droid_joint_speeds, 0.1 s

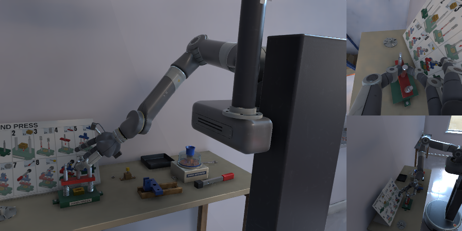R joints 9 78 45 114 -9 -28 33, 492 450 144, 25 75 -61, 96 -27 6, 7, tips 0 -16 175, 30 100 175, 0 14 177, -30 100 174. Torso joints 978. Base. Camera -539 572 558, 88 -44 -20, -43 -90 5

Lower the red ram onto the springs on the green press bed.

[0.00, 0.05, -0.01, -0.03, -0.02, -0.01, -0.01, 1.00, 0.000, 0.000, 0.000, 0.000, 0.000, 0.000, 0.000, 0.000, 0.000, 0.000, 0.000, 0.000, 0.000, 0.000, 0.000, 0.00]
